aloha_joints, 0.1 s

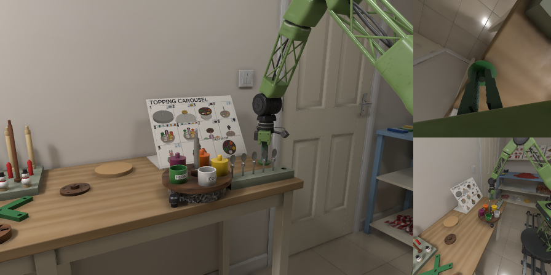R joints 18 39 116 1 25 -44, 732 -216 9, 0 1 -100, -42 91 1, 13. Torso joints 611. Base. Camera 168 758 376, 66 -72 -23, -74 -67 0
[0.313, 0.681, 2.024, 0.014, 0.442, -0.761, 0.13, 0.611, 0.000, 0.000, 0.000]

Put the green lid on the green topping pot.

[0.313, 0.673, 2.023, 0.013, 0.451, -0.760, 0.00, 0.612, 0.000, 0.000, 0.000]
